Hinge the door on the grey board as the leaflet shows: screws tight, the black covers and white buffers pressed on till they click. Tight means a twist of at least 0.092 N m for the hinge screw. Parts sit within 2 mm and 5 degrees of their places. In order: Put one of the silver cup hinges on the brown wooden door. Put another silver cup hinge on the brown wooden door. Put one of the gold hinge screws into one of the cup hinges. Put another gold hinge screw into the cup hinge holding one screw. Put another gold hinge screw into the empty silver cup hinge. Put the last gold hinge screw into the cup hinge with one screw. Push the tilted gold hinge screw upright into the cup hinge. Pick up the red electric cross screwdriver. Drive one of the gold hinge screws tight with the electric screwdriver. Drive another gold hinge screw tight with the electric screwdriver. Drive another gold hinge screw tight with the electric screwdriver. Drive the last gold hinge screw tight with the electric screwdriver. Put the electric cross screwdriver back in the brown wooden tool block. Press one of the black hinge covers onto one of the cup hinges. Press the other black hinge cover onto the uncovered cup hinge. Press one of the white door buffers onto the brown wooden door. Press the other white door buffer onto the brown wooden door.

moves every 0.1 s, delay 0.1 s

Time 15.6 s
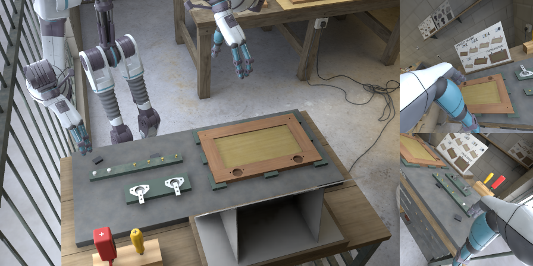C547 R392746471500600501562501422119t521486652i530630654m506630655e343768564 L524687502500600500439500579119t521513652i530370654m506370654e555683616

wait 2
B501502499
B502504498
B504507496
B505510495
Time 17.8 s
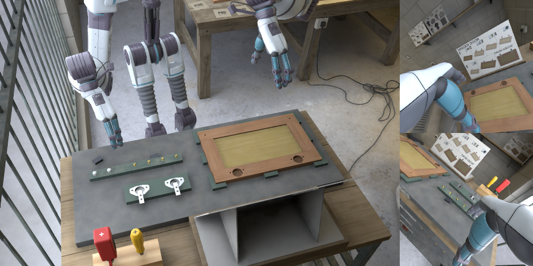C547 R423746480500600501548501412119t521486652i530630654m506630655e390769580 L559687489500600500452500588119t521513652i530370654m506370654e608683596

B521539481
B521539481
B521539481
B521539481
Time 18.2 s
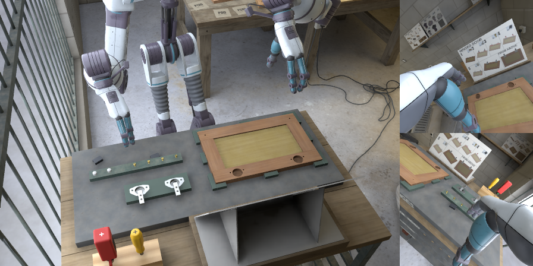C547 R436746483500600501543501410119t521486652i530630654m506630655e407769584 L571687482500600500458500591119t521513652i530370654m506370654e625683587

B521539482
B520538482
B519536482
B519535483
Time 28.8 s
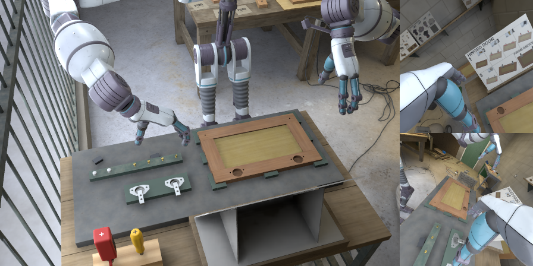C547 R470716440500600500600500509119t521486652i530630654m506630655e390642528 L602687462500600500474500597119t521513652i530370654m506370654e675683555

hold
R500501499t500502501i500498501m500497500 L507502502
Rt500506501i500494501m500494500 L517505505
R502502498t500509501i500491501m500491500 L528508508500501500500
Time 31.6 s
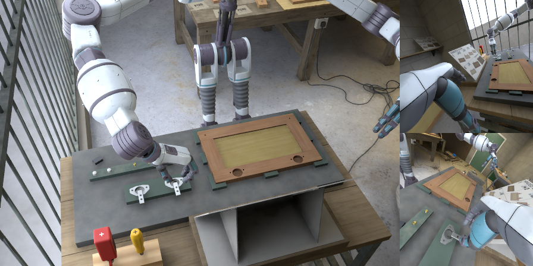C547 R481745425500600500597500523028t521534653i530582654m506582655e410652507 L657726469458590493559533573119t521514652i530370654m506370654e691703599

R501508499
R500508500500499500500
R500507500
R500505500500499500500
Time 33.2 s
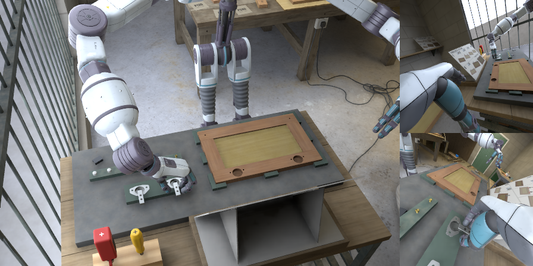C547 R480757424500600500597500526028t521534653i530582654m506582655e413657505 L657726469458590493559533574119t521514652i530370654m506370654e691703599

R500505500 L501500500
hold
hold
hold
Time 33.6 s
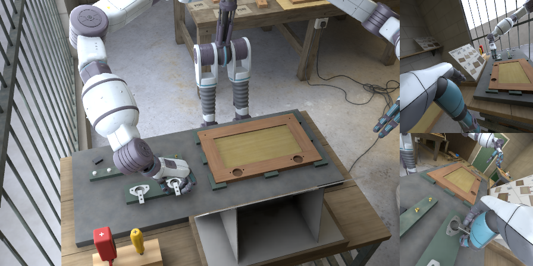C547 R480757424499600500597501526028t521533653i530582654m506582655e414658505 L657727469458590493559533574119t521514652i530370654m506370654e690703599

hold
R499502501t500501500
R498501501t500503500i500499500m500498500
R498501500500500499500t500506500i500496500m500495500
Rm500495500
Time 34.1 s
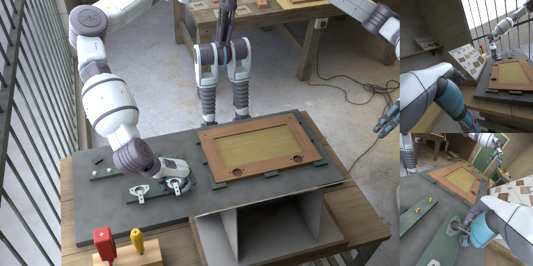C547 R480757424499600500597501526027t521534653i530582654m506582655e413658505 L657727469458590493559533574119t521514652i530370654m506370654e690703599

R500501501t500505500i500495500m500494500
Rt500506500i500495500m500494500
Rt501506500i500495500m500494500
Rt501506500i500495500m500494500
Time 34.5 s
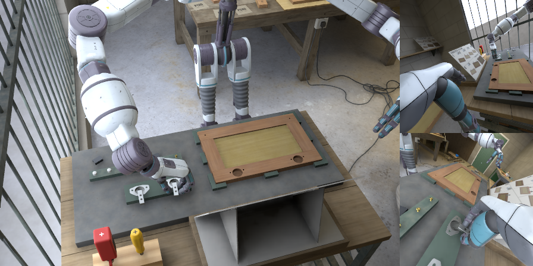C547 R479757424500600500597500526016t521539654i530576655m506574655e413658505 L657726469458590493559533574119t521514652i530370654m506370654e690703599

Rt501502500i500501500m500494500
Rt501505498i500498499m500499499
Rt501509497i500495498m500499498
Rt501513496i500492498m500498498
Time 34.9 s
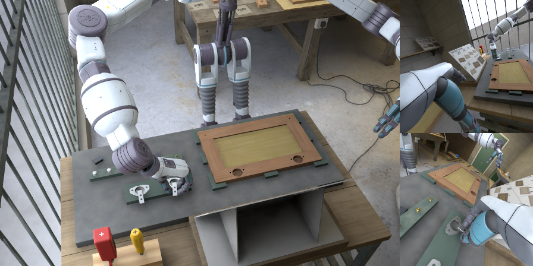C547 R480757424500600500597500526013t521540654i530575655m506571655e413658505 L657726469458590493559533574119t521514652i530370654m506370654e690703599

Ri500492498
Rt501512497
Rm500496498
hold
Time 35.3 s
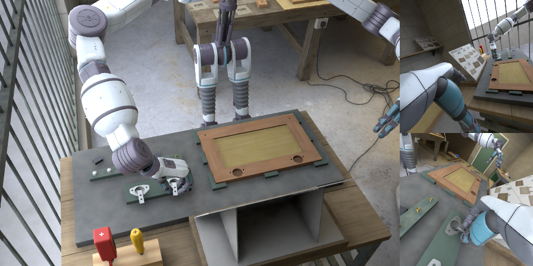C547 R480757424500600500597500526011t521541653i530574655m506572655e413658505 L657726469458590493559533574119t521514652i530370654m506370654e690703599

R500501500
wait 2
R500499500
R500498500
R500495500
R500493500
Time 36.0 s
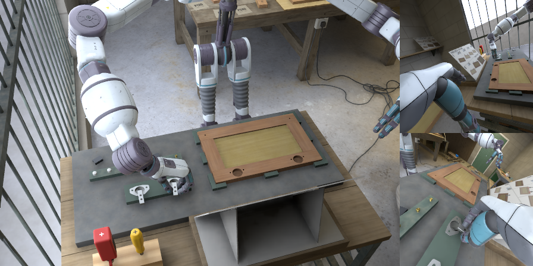C547 R480756424500600500597500526011t521541653i530574655m505572654e412657505 L657726468458590493559533574119t521514652i530370654m506370654e691703599

R500491500
R500490500e499493500
R501487500e499491501
R504485501e498491501
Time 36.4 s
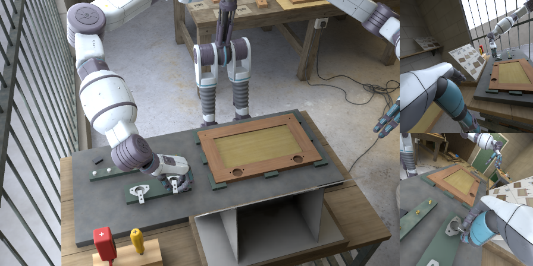C547 R480752424500600500597500526011t521541653i530574655m505572654e412655506 L657726469458590493559533574119t521514652i530370654m506370654e691703599

R517485505499500500500e499492501
R530491510498500500500e501494499
R542493510497500499500e505494496
R548499513498499499500e509496493
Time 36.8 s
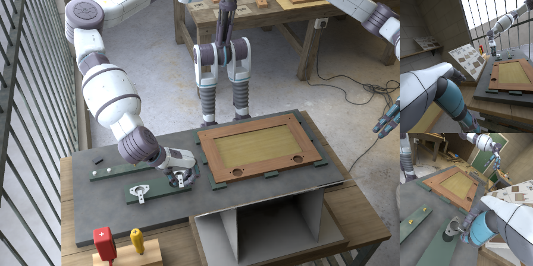C547 R489747427500600497597500526011t521541653i530574655m505572654e412651505 L657726468458590493559533573119t521514652i530370654m506370654e690703599

R551501514497500499500e512497491
R551499513497500499500e513496492
R550500514497500498500e515496490
R551503515497500498500e518497488
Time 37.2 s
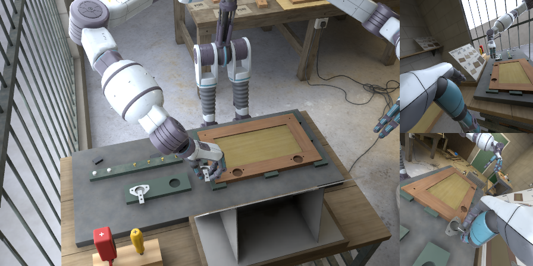C547 R511747432501600493596501526011t521541653i530574655m505572654e419649501 L657726468458590493559533573119t521514652i530370654m506370654e690703599

R551501514496500499500e519497488
R551498513496500499500e521495488
R551501514497500498500e524495487
R550502514497500498500e527495486
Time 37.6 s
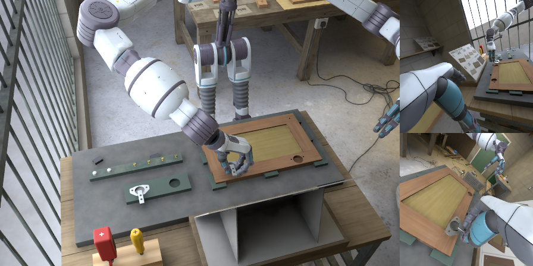C547 R534748438502599488597501526011t521541653i530574655m505572654e429647495 L657726468458590493559533574119t521514652i530370654m506370654e691703599

R551500514497500498500e529493487
R550501514497500499500e532493487
R550501514496499499500e535492487
R551501514496499499500e537491487
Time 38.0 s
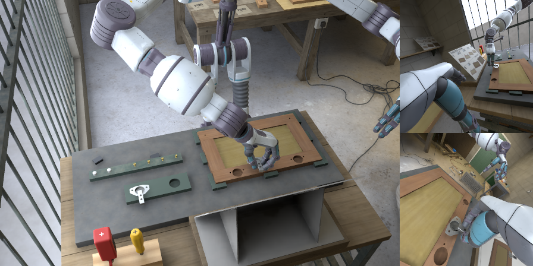C547 R556748444504599484596501526011t521541653i530574655m505572654e443644489 L657726468458590493559533573119t521514652i530370654m506370654e690703599

R551500513497500499500e539489488
R549501514497500498500e541489490
R544500512497500498500
R536500510497500499500
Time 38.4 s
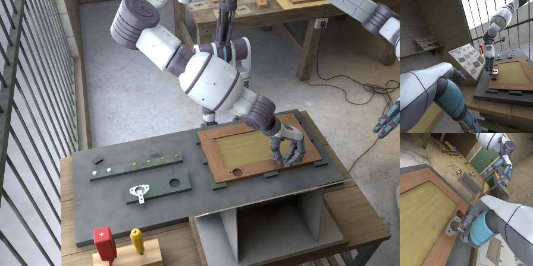C547 R578749449505598479596500527011t521541653i530574655m505572654e461639485 L657726468458590493559533574119t521514652i530370654m506370654e690703599

R525502508
R516500504499500499500
R507499501499500499500
R502500501t500511497m501496499
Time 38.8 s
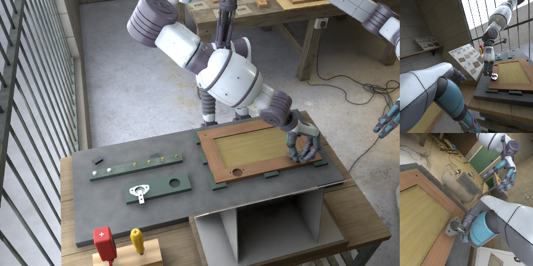C547 R589749452506597477596500527011t521541653i530574655m505572654e468637483 L658726469458590493559533574119t521514652i530370654m506370654e690703599

hold
hold
R504501498501494501500
R507503497502489502500e502527497
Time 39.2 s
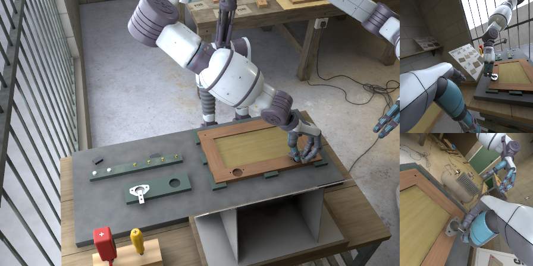C547 R589749452506597477596500528011t520541653i530574655m506572655e468640483 L657726469458590493559533573119t521514652i530370654m506370654e690703599

R504506498502492501500
R502503499
R500502500
R499502502
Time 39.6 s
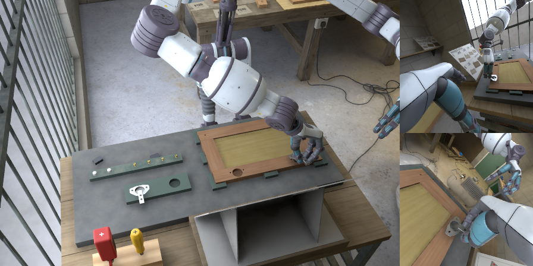C547 R591751451507598479593501537011t520541653i530574655m506572655e469646483 L657726468458590493559533574119t521514652i530370654m506370654e691703599

R500502501502500501500
R500503499504500502500
R501505496508500502500
R501505495511500503500
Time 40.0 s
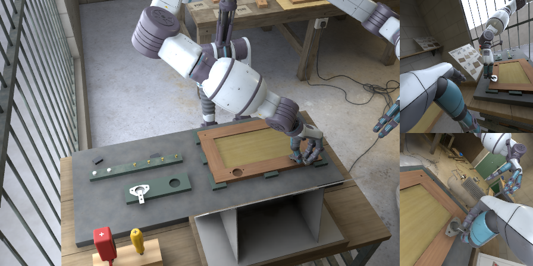C547 R591752451506598483593501537011t520541653i530574655m506572655e470650482 L657726469458590493559533574119t521514652i530370654m506370654e690703599

R501506495512500503500
R501506496511500503500
R500504498506500502500
Rt501503499
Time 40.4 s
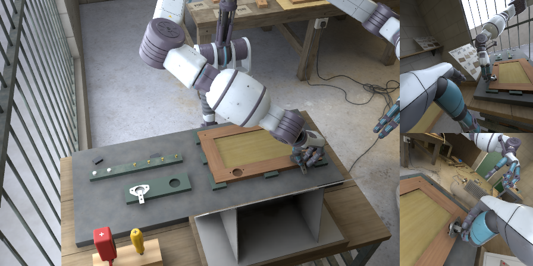C547 R591754450502600500593498537000t521551651i530568653m506568654e474657482 L657727468458590493559533574119t521514652i530370654m506370654e691703599

R500500500t501503500
R500501500t501503499i500498499m500499499e502497500
Rt500495503i500502502m500499501
Rt500498502i500505502m500497501
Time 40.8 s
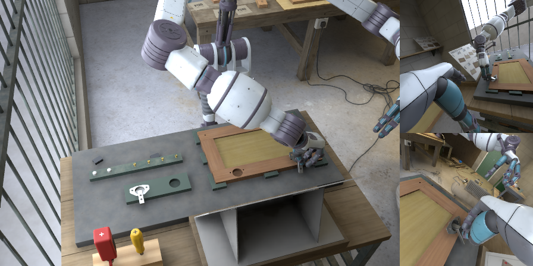C547 R591754450501600500593499537000t521552651i530568653m506568653e475656482 L657726469458590493559533574119t521514652i530370654m506370654e690703599

hold
R500499500i500501500m499500500
R500494501499499500500t500503499i500495499m500500499
R500493501498499500500t501506498i500492498m500499499
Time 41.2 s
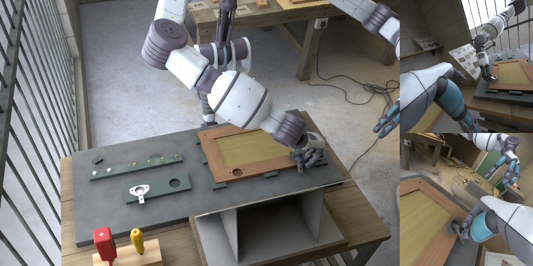C547 R591754450501600500593499537000t521550653i530572655m506566654e474656482 L657726468458590493559533574119t521514652i530370654m506370654e690703599

Rt501509497i500492498m500497499
R500499500
Rt501503499i500497499m500499500
Rt500499500i499502501m500499499
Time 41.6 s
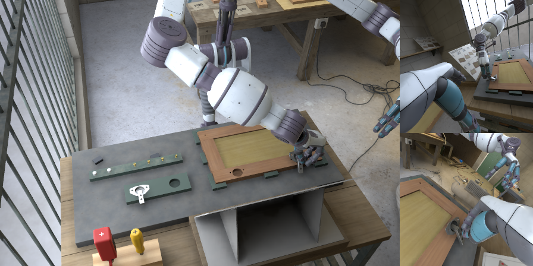C547 R591752450501600498593499538000t522553652i530567654m506564653e474655482 L657727469458590493559533574119t521514652i530370654m506370654e690703599

Rt500484504i500519505m501491488
Rt499464505i496543504m502484466
Rt499446502i495545501m502489454
Rt501451498i494541495m502499455
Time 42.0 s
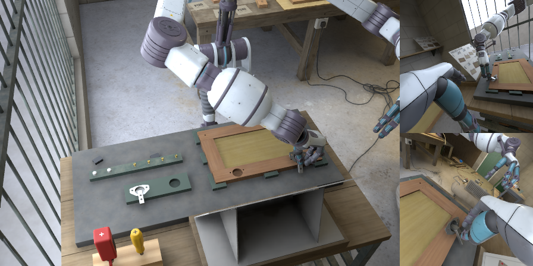C547 R591752450501600498593499538023t521530657i528597659m508550630e474655482 L657726469458590493559533574119t521514652i530370654m506370654e690703599

Rt501467495i495525494m501504474
Rt501483496
Rm500502496
hold
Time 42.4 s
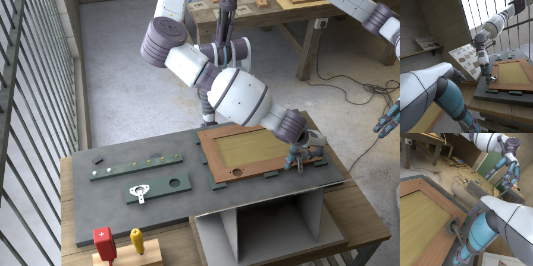C547 R591752450501600498593499538082t522488652i522629653m509553595e474655482 L657726468458590493559533574119t521514652i530370654m506370654e690703599

Rt500504501i500499500
Rt500509501i500496501
Rt499512501i499493502
R500500499501501500500t499512500i499491501
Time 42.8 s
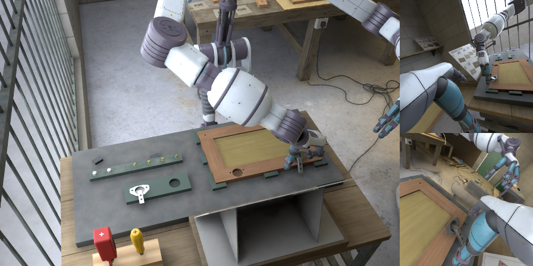C547 R591752450501600498593499538074t522495653i522626654m509554593e474655482 L657726469458590493559533574119t521514652i530370654m506370654e690703599

R500500499501501501500t500511500i500490501
R500500499502502501500t500511500i500489500
R500500499502502501500t500511500i500490500
R500501498502502502500t500511500i500489500
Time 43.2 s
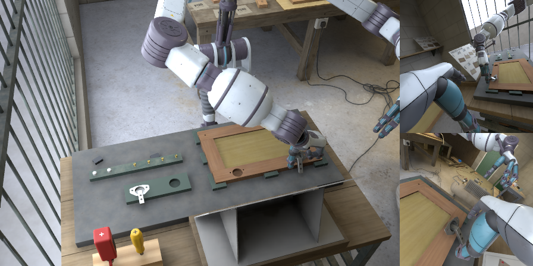C547 R591752450500600501594500535054t521509653i521612655m509554593e475655482 L657726469458590493559533574119t521514652i530370654m506370654e690703599

R501500497503503502500t500511500i500489500
R501499497503504502500t500510500i500489500
R500500498503504503500t500509500i500489500
R500500497504504503500t500508500i500489500
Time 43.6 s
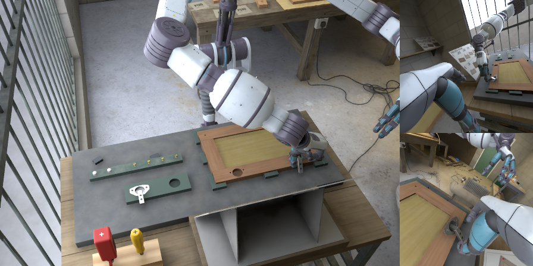C547 R591752449497600505595502530035t521521653i521598655m509554593e477654482 L657726468458590493559533574119t521514652i530370654m506370654e690703599

R500500497504504502500t500508500i501489500
R500501497504504502500t500509500i501489500 L500500500
R499500497504504503500t500498500i500498500
R500500497504504503500t500503499i500495499m500500498
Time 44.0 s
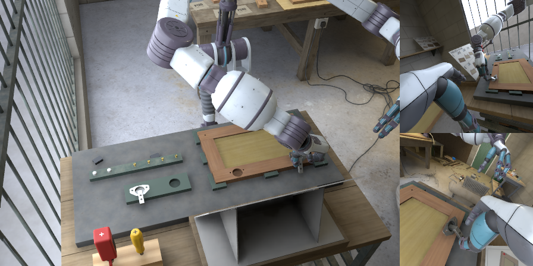C547 R591752448494599512597503524020t521530653i522587655m509554593e479655482 L657726469458590493559533574119t521514652i530370654m506370654e690703599

R501500497504504503500t500500499i500498500m499500500
R500500496504504503500t500504500i501495500m499500500e508498500
R500500496504504503500m500500501e507497500
R500500497504504502500t500503501e506499500
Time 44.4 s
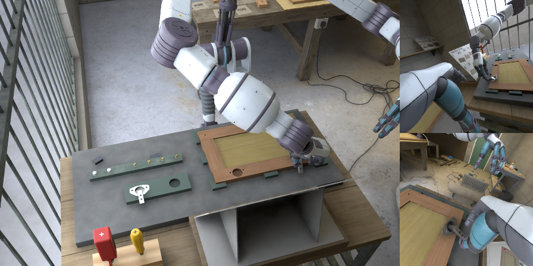C547 R591752446490598520598506518017t521531653i523583655m508554593e483655482 L657726469458590493559533574119t521514652i530370654m506370654e691703599

R500501498504504502500t500499500
R500500497503504503500t500504499i500495499m500500499
R500500497503503503500t500502500i499500500m500501500e503505501
R500501498503503502500t500504500i500498500m500500499
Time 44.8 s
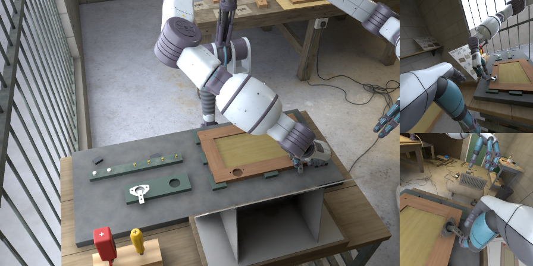C547 R591752446488596525599509514013t522533653i523580654m509554592e485656482 L657726469458590493559533574119t521514652i530370654m506370654e690703599

R499501498502503501500t500506499i500495499m500500497e499508500
R500499498501502501500t499500500i500501500m500500501
R499500499502501501500t500498500
R500501500501501501500t500497501
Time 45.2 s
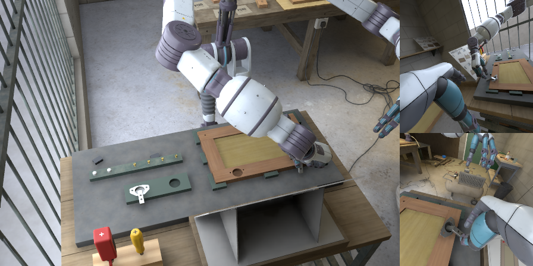C547 R590752445487595528599510511012t521535653i523580654m509554592e485658482 L657726469458590493559533574119t521514652i530370654m506370654e690703599

R500501499
R500499499500500500500
hold
hold
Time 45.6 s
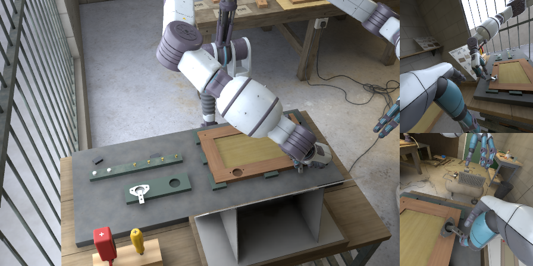C547 R590752445487595529599511510014t521534653i523582655m509555593e486658482 L657726469458590493559533574119t521514652i530370654m506370654e690703599

R500506502
R499512504
R499515505
R499512504
